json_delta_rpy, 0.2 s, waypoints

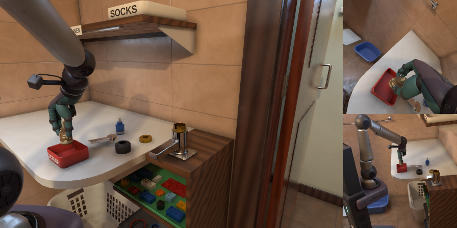R 417 79 95, 0 -2 -100, 53 85 -1, 27, tips 15 25 124, 23 66 126, 5 67 126, -10 43 56, -22 41 51. Base. Camera -158 -273 327, 96 4 -29, 4 -100 -1

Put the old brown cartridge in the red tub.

{"arm": {"position": {"x": 0.0, "y": 0.0, "z": -30.0}, "rotation": {"roll": 0.0, "pitch": -0.1, "yaw": -0.3}, "grip": 0.12, "thumb": {"thumb_x": 1.3, "thumb_y": 21.9, "thumb_z": -6.7}, "index": {"index_x": -1.9, "index_y": -12.2, "index_z": -3.4}, "middle": {"middle_x": 0.2, "middle_y": -11.2, "middle_z": -4.5}, "ring": {"ring_x": -0.4, "ring_y": -0.4, "ring_z": 0.0}, "little": {"little_x": 0.5, "little_y": -0.2, "little_z": 0.2}}, "base": {"forward": -0.4, "left": 0.3, "turn_left": 0.0}}
